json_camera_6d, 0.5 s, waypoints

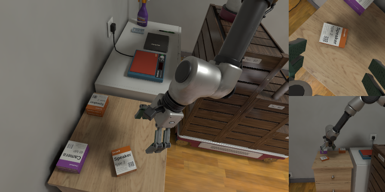R 7 120 534, -46 68 58, -29 -73 62, 112. Camera 1174, 10 -67 -73
{"arm": {"position": [0.007, 0.120, 0.534], "rotation": [-0.837, -0.116, -0.535, -0.295, -0.728, 0.619], "gripper": 0.112}}

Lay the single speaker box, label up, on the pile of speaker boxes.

{"arm": {"position": [-0.005, 0.157, 0.543], "rotation": [-0.806, -0.120, -0.579, -0.334, -0.716, 0.613], "gripper": 0.112}}
